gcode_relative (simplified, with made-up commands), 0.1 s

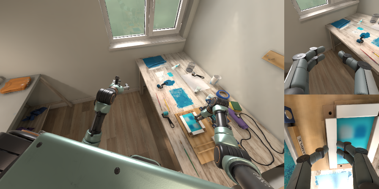R 547 -360 49, -3 5 -100, -49 87 6, 18, tips 0 -16 145, 12 19 146, -12 19 146. L 559 272 295, 87 6 -49, -3 -98 -17, 34, tips 0 26 145, 12 -25 146, -12 -25 146. Base. Head 14 52. Camera 127 18 786, 60 15 -79, 24 -97 0

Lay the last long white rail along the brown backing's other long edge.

T1 G91 G1 X0.4 Y1.0 Z-2.3 A0.0 B0.0 C0.0 S3.0
T2 G91 G1 X0.0 Y0.0 Z0.0 A0.0 B0.0 C0.0 S34.2
